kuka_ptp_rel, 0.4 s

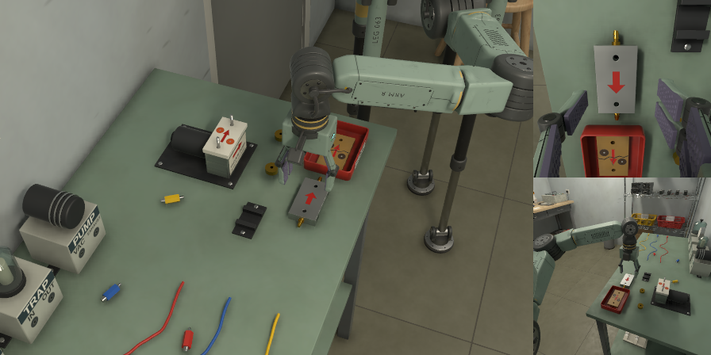R joints -10 103 78 95 75 100 -66, 619 -328 75, 0 0 -100, -38 -93 0, 72. Torso joints 588. Base. Camera 1483 -398 1057, -66 0 -75, 1 100 -2

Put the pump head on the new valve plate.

PTP_REL {A1 -0.87, A2 -0.75, A3 0.79, A4 0.65, A5 0.75, A6 -0.82, A7 0.55}
